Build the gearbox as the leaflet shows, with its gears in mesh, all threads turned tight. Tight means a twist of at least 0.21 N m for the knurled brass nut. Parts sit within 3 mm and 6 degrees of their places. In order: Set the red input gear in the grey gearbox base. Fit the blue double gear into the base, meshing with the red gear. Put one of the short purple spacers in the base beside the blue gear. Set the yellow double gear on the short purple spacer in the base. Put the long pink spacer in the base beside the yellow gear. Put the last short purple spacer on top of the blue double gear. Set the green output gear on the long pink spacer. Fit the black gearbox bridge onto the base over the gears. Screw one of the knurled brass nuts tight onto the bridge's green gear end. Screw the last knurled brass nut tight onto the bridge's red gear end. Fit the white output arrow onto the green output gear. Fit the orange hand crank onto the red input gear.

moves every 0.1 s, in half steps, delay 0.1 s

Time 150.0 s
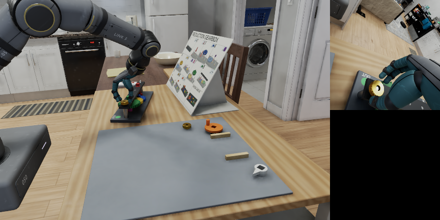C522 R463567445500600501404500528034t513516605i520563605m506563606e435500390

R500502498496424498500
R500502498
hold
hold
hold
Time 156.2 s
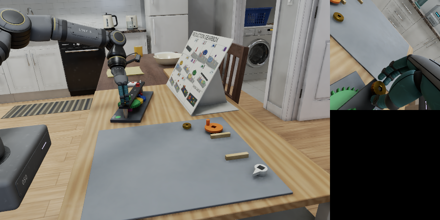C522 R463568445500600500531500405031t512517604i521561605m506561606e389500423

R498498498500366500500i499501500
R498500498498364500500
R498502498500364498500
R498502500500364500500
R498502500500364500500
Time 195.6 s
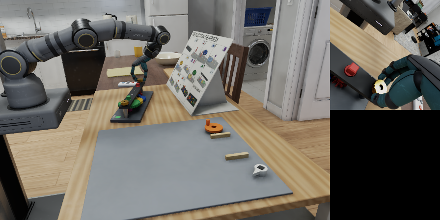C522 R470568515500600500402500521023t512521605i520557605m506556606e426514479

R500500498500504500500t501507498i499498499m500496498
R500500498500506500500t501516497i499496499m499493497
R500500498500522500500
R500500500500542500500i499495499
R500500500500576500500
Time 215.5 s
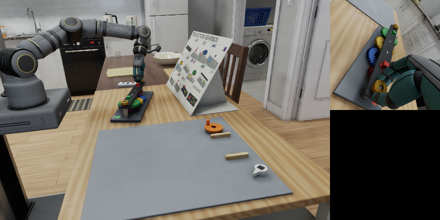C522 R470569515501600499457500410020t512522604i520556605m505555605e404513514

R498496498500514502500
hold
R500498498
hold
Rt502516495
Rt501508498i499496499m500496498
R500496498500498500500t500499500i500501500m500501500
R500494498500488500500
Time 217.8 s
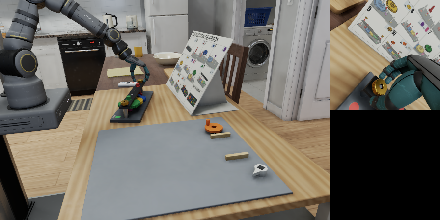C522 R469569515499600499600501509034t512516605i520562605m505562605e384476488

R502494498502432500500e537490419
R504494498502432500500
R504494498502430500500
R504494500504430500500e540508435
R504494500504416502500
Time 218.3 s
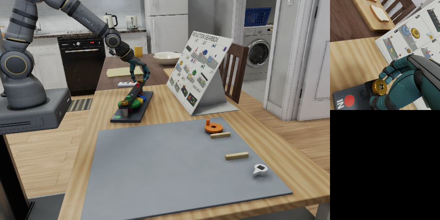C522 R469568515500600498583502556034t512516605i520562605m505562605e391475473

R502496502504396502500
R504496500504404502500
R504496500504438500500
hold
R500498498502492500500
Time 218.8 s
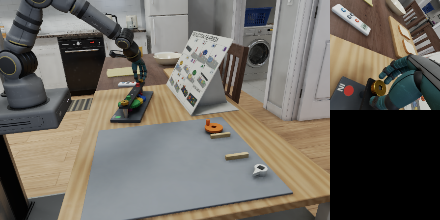C522 R469568515500600499538501593034t512516605i520562605m505562605e400479465

hold
R500500498
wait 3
R500500500
hold
R500502500
hold
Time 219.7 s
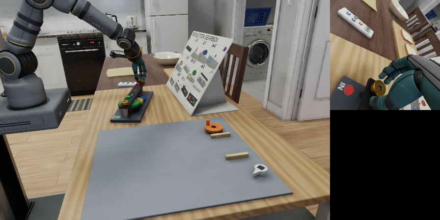C522 R469568515500600500536500593034t512516605i520562605m505562605e401480465

R502500500
hold
hold
R502504500t501504500i500497500m501497500
R502506500500502502500t501506500i500495500m501495500
R502506500m500495500
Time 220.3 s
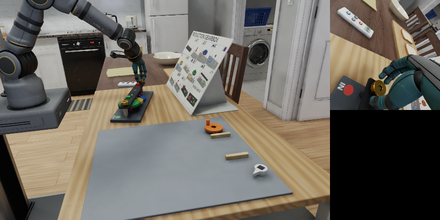C522 R470569515500600500537500593029t513519605i520560605m506560605e401480465

R500502500500504500500t500505500i500495500m500495500
R500500500t499500500i500495500m500495500
R500500500500504500500i500495500m500495500
R500500500500504500500t500504499i499499500m500498499
R500500498500508500500t502513497i499497499m500496498
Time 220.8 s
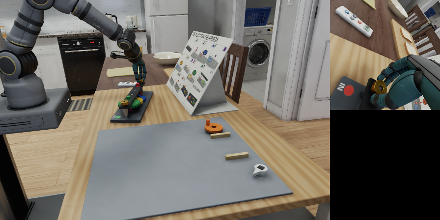C522 R470569515500600500539500592023t512519605i520555606m506555606e401480465

R500500498500522500500t502520494i499494497m499493496
R500500498500540500500t503521493i499492497m499492496
R500500500500566500500t502520494i499491497m499491496
R500500500500588500500m500491497
R500500500500594500500
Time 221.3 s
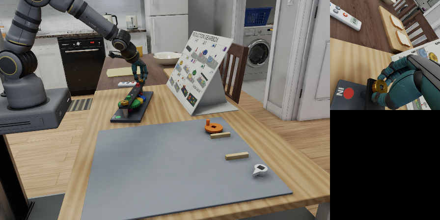C522 R469569515499600499568501574020t512523604i521555605m505555605e396477469

R500500500500586498500t503519494i498491498
R500500500500576498500e455494576
R500500500500570498500
R502500500500574500500e457510590
R502500500500580500500
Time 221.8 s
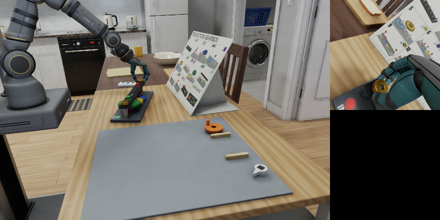C522 R469569515499600500597501524020t512523604i520556605m505556605e386475485

R502498500498588498500e456532604
R502498500498602496500
R502498500496616497500
R502498500496626498500
R502498500498628498500
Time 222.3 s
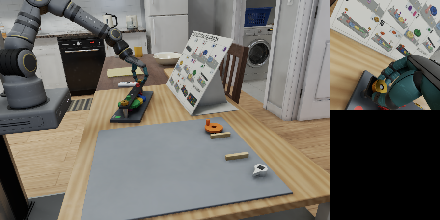C522 R470569515499600500587501451020t512523604i520555605m505555605e379485507

R502498500498630498500
R502498500498626498500
R500500500498592500500
hold
Rt507518494
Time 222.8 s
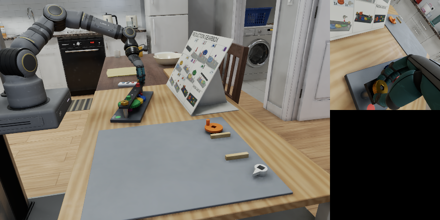C522 R470569515500600500530500405020t509523604i520555605m505556606e387500518

R500498498500506500500
hold
hold
hold
Rt508519495i498490497m499489496
hold
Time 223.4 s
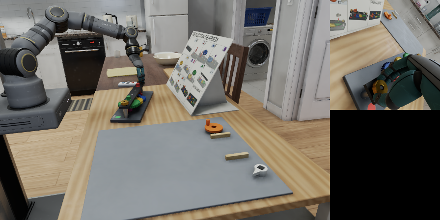C522 R470569515500600500528500404020t510523604i520555605m505556606e387501518

hold
R500498498
hold
hold
R500498498500500502500t504511498i499495499m500494498
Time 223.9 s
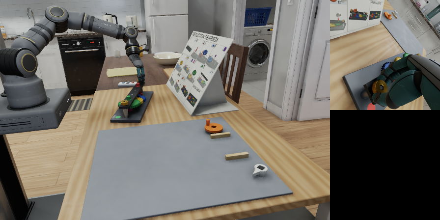C522 R470569515500600500528500404020t511523605i520555605m505556606e387501518

R500496498500498502500t500501500i500499500m500499500
R500498498500496500500t500499500i500501500m500501500
R500498498500496500500t500499500i500501500m500502500
R500498498500496500500t501498500i500502500m500502500
R502498498500494500500t501498500i500503500m500503500
Rt501494499i499507499m500505499
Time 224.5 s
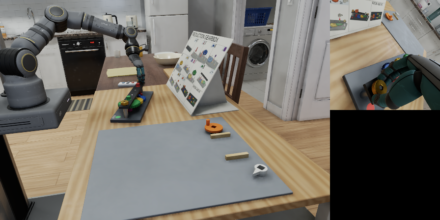C522 R470569515500600500530500405025t511520605i521558606m505558606e387500518

Rt501496499i499505499
R500500498t501497500i499503500
hold
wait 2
Rt501507500i500495500m501496500
hold
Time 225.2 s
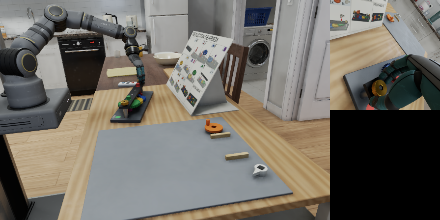C522 R470569515500600500532500405034t512516605i520563606m505563605e386500518

Ri500494500m500496501
Rt500506500i500494500m500496501
Rt500500499i500494500m500495500
Ri500499500m500494500
Rt500503499i500497499m500499499
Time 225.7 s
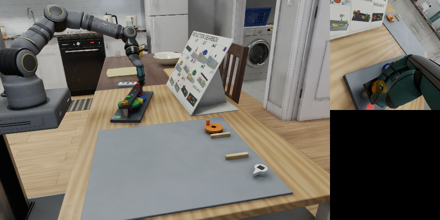C522 R470569515500600500532500405023t513520605i520556606m506557606e386500518

Rt501516497i499493498m500495498
Rt503527492i498487496m499490495
hold
R500498498500508500500t503524492i498487496m499489496
R500498498500520500500t503525491i498486496
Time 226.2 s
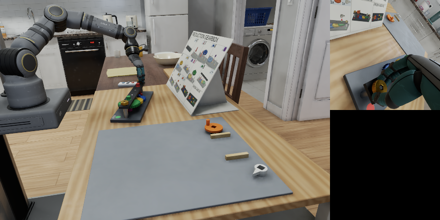C522 R470569515500600500531500405020t512523605i520556606m505556605e387500518

R500500498500532500500t504527489i498485495m500487495
R500500498502538500500t505530487i497483494m500485493
R500500496500542500500t506531486m500484493
R500498496500542500500t507531486
R500498498500542500500t509531486
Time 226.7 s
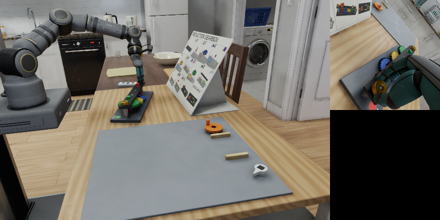C522 R470569515500600499506499400019t508523604i520554605m507556605e392505518

R500498498502542500500
R500498498502542500500
R500500498500542500500t512531486m498483492
R498498498500542502500
R498498498500542502500
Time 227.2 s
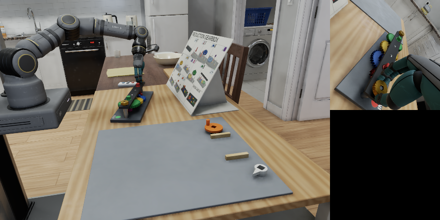C522 R470569515500600499476499403019t507524604i520554605m507557606e400510516

R498498498502536500500t514532486i497484494
hold
R498500498500510500500
hold
Rt514532485
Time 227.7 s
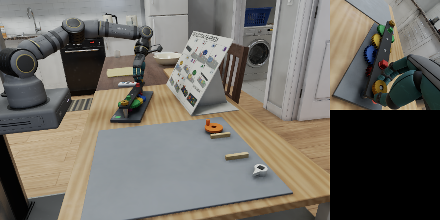C522 R470569515500600499461500408019t509524604i521554605m507556605e404513515

hold
Rt511525491i497487496m498487495
R500498498t503509498i499496499m499495499
R500498498502498500500t499500500i500501500m500501500
Rt499499500i500501500
R498496498500490500500t500499500i500502500m501502500
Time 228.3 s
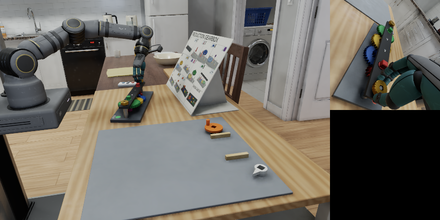C522 R470569515500600500462500408022t508522605i521555606m507558606e404512515

R500496498500460500500t500498500i500502500m500502500
R500496498500426500500t501494499i499505499m500505499
R500496498500402500500t503493499i499507499m499506499
R500498498500398500500t503496500i499505500m499504500
R500498498500426500500t503499500m499501500
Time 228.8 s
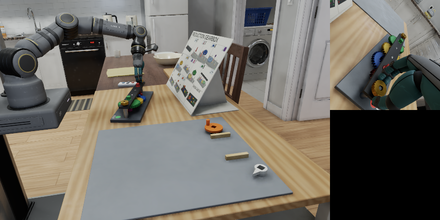C522 R470568515500600500502500400034t510516604i520562605m507563605e392503518

R500498498498460500500
hold
R502500500500496500500
hold
hold
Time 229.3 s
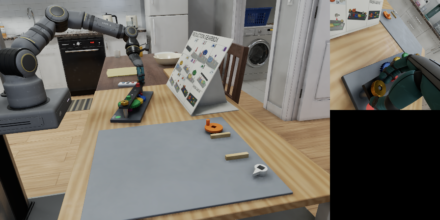C522 R470568515500600500527500404035t512516604i520563606m506563605e388500517

Rt501505500i500494499m499495500
R502502498500502500500i500494499
R502502498500514500500i500495500
R500502498500526500500t500503500i500496500m500495500
R500500498500536500500t500503500
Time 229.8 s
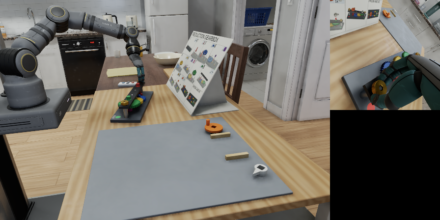C522 R470569515500600500518500402024t513520604i520557605m505557605e389501517

R500500498500540500500i500498500m500495500
R500500500500542500500t501505499i500498499m500498499
R500500500500542500500t502517496i499492498m500493497
R502500498500542500500t503522493i498489497m500490496
R502500498500540500500
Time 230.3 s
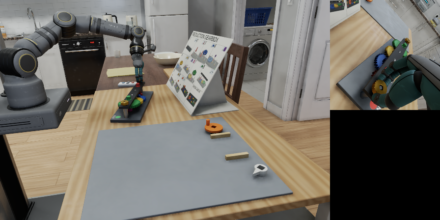C522 R470569515500600500488500401020t511523604i520555605m506557605e396507517

R500500498500540500500t504521493m499489495
R500500498502542500500t506524491i498489496m499487494
R500500498502542500500t507526489i498487495m499485493
R500500498502540500500t508527488i498486495
R498498498500528502500
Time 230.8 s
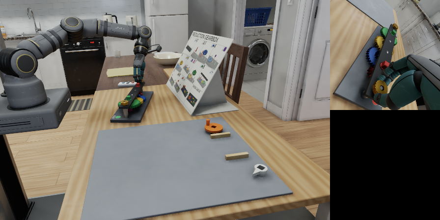C522 R470569515500600500462500407019t508524603i521554604m506556605e404512514

Rt510527489i497488496
hold
Rt512527489i497488496
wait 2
Rt507515496i498493498m499492497
Rt499500500i499500500m500500501
Rt499499500i500501500m500501500
Rt500499500i500502500m500502500
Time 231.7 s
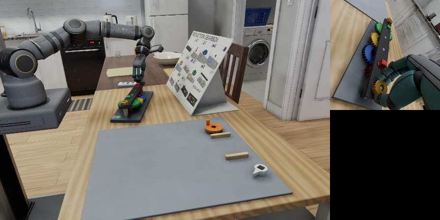C522 R470569515500600500456500410021t507522604i521555605m506557605e406513513

Rt501499500i500502500m500502500
Rt501498500i499502500m500503500
Rt503490500i499509500m500508500
Rt504490501i499512500
Rt504493501i499508500
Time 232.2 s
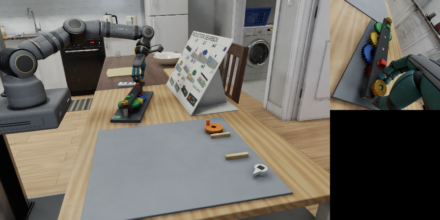C522 R470569515500600500456500410037t509515604i520564605m506564605e406513513

hold
hold
Rt501500500i500499500
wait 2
R502488498
R502470498
R502456498
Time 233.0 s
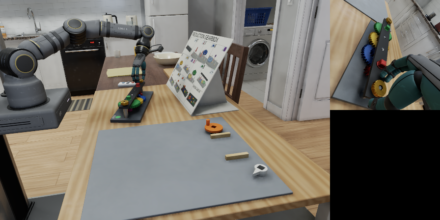C522 R470567515500600500456500410042t512512604i520566605m506566605e406513513

R500450498
R500460498
hold
R500490498
hold
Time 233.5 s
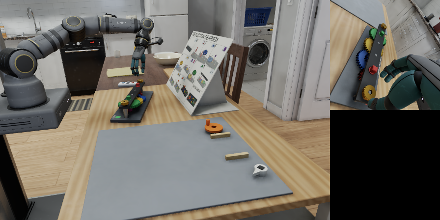C522 R470560515500600500456500410042t512512604i520566605m506566605e406510512

hold
hold
B500498500
B500493500
B500484500
B500475500
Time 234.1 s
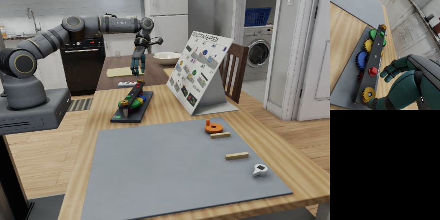C522 R470560512500600500456500410042t512512604i520566605m506566605e406510509

B501467500
B501460499
B501453499
B501446500
B501440500
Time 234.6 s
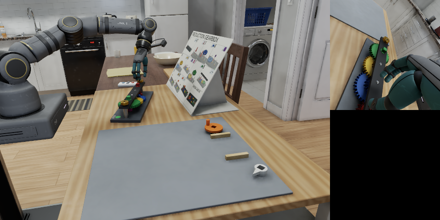C522 R475560489500600500456500410042t512512604i520566605m506566605e411510486

B501436499
B501433499
B501431500
B501429500
B501428499
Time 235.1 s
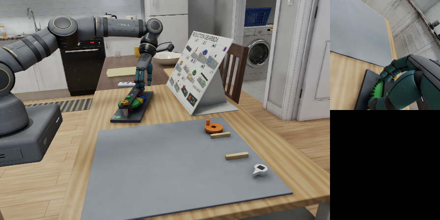C522 R482560454500600500456500410042t512512604i520566605m506566605e418510451

B501429499
B501431499
B501434500
B501438500
B501443500
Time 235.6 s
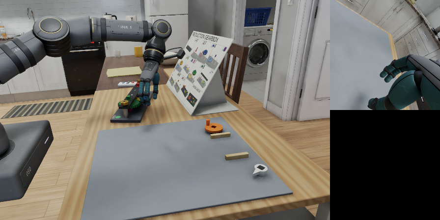C522 R489560417500600500456500410042t512512604i520566605m506566605e425510415

B501448499
B501455499
B501462500
B500470500
B500478500
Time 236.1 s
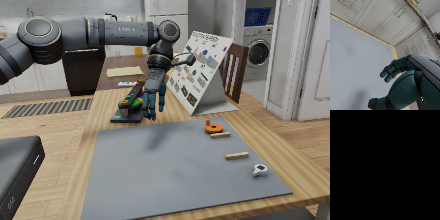C522 R493560395499600500456500410042t512512604i520566605m506566605e429510392

B500487500
hold
hold
hold
hold
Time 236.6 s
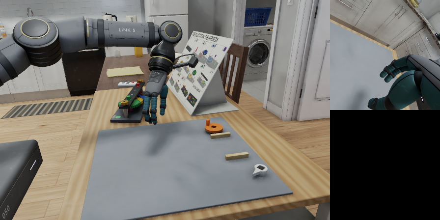C522 R494560392500600500456500410042t512512604i520566605m506566605e430510389

R503500496500498500500
R515508490500486500500
R534518482500470500500
R561524468500446500500
R582526458500428500500
R597524450500414498500
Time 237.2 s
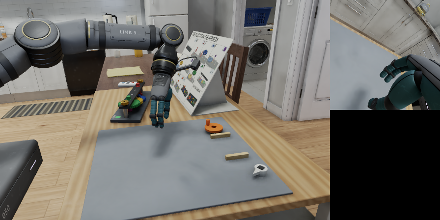C522 R500563388499600500475500403042t512512605i520566605m506566605e431512389

R605520449502408498500
R607518449502406498500
R606518447500404498500
R606518445500404498500
R606516445500404498500
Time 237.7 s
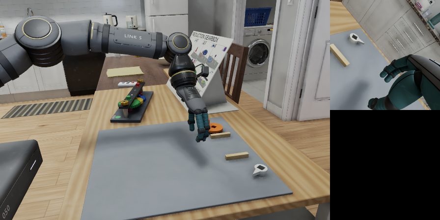C522 R522568378499600500540501408042t512512605i520566605m506566605e434509384

R606518447500404498500
R606520447502406498500
R601520450502410498500
R593520452502420498500
R574518463502436496500
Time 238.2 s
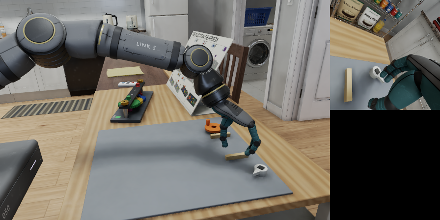C522 R544573367498600499589502454042t512512605i520566605m506566605e444511369

R555518471502454496500
R532512482502472496500
hold
hold
hold
